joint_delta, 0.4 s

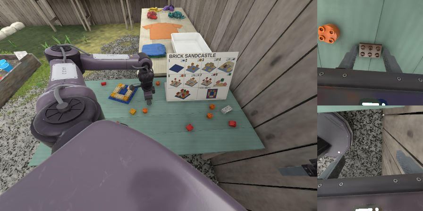R joints 151 55 -142 122 -76 28 101, 403 -280 222, 0 0 -100, 70 -71 0, 110. L joints 78 75 -94 105 -75 -7 77, 409 378 18, 0 0 -100, 66 75 0, 54. Torso joints 637. Base. Head 39 55. Camera 110 46 597, 44 36 -82, 63 -78 0

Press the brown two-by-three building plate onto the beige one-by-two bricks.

L499496500497498500501447 B500500500 E500500
